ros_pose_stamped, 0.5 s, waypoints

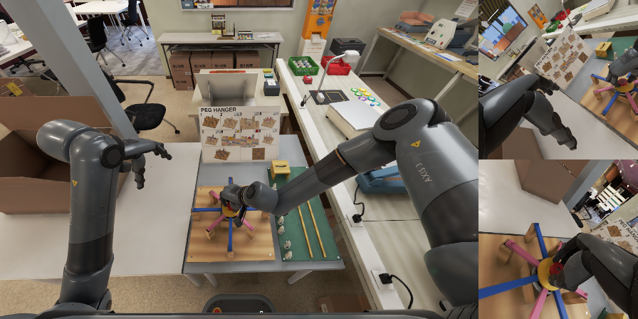R 453 34 121, 4 4 -100, 69 73 5, 25, tips 17 25 124, 25 66 125, 6 67 125, -13 41 67. L 459 253 342, -1 1 -100, -94 34 1, 96, tips 17 13 122, 29 -106 123, 6 -107 125, -18 -107 121. Base. Head 0 49. Camera 128 0 761, 66 0 -75, 0 -100 0
right_pose: {position: {x: 0.4529, y: 0.0340, z: 0.1213}, orientation: {x: 0.369, y: 0.929, z: 0.024, w: 0.010}}
right_gripper: {position: 0.0249}
right_thumb: {thumb_x: 0.0166, thumb_y: 0.0250, thumb_z: 0.1240}
right_index: {index_x: 0.0252, index_y: 0.0660, index_z: 0.1250}
right_middle: {middle_x: 0.0056, middle_y: 0.0668, middle_z: 0.1250}
right_ring: {ring_x: -0.0131, ring_y: 0.0407, ring_z: 0.0666}
left_pose: {position: {x: 0.4590, y: 0.2535, z: 0.3421}, orientation: {x: 0.576, y: -0.817, z: -0.005, w: 0.003}}
left_gripper: {position: 0.0960}
left_thumb: {thumb_x: 0.0169, thumb_y: 0.0126, thumb_z: 0.1220}
left_index: {index_x: 0.0291, index_y: -0.1060, index_z: 0.1235}
left_middle: {middle_x: 0.0056, middle_y: -0.1069, middle_z: 0.1246}
left_ring: {ring_x: -0.0180, ring_y: -0.1070, ring_z: 0.1210}
base: {forward: 0.0000, left: 0.0000, turn_left: 0.000}
head: {pan: -0.001, tilt: 0.848}

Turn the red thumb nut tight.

right_pose: {position: {x: 0.4527, y: 0.0345, z: 0.1208}, orientation: {x: 0.377, y: 0.926, z: 0.022, w: 0.009}}
right_gripper: {position: 0.0076}
right_thumb: {thumb_x: 0.0198, thumb_y: 0.0549, thumb_z: 0.1132}
right_index: {index_x: 0.0242, index_y: 0.0498, index_z: 0.1194}
right_middle: {middle_x: 0.0056, middle_y: 0.0526, middle_z: 0.1184}
right_ring: {ring_x: -0.0132, ring_y: 0.0408, ring_z: 0.0601}
left_pose: {position: {x: 0.4600, y: 0.2528, z: 0.3419}, orientation: {x: 0.576, y: -0.817, z: -0.006, w: 0.000}}
base: {forward: 0.0001, left: 0.0000, turn_left: 0.000}
head: {pan: -0.001, tilt: 0.840}
